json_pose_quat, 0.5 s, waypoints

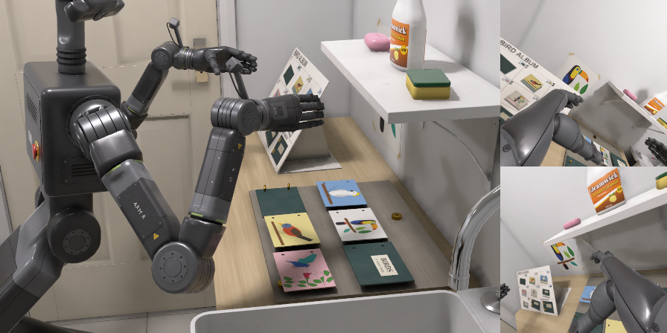R 424 -270 1090, 35 83 -43, 93 -33 13, 96, tips 15 -36 106, 21 130 107, 4 130 108, -13 131 104, -31 125 83. L 483 99 1099, 17 -97 -18, -98 -15 -10, 96, tips 15 12 123, 21 -106 124, 4 -106 125, -13 -107 122, -28 -104 102. Base. Camera -217 -1505 1560, 38 83 -40, 90 -43 -3
{"right": {"position": [0.424, -0.270, 1.090], "rotation": [0.262, -0.670, -0.515, -0.466], "gripper": 0.096, "thumb": [0.015, -0.036, 0.106], "index": [0.021, 0.130, 0.107], "middle": [0.004, 0.130, 0.108], "ring": [-0.013, 0.131, 0.104], "little": [-0.031, 0.125, 0.083]}, "left": {"position": [0.483, 0.099, 1.099], "rotation": [0.388, 0.563, -0.523, 0.509], "gripper": 0.096, "thumb": [0.015, 0.012, 0.123], "index": [0.021, -0.106, 0.124], "middle": [0.004, -0.106, 0.125], "ring": [-0.013, -0.107, 0.122], "little": [-0.028, -0.104, 0.102]}, "base": [0.000, 0.000, 0.000]}

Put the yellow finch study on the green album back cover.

{"right": {"position": [0.459, -0.213, 1.015], "rotation": [0.219, -0.710, -0.596, -0.305], "little": [-0.031, 0.125, 0.084]}, "left": {"rotation": [0.389, 0.563, -0.522, 0.510]}}
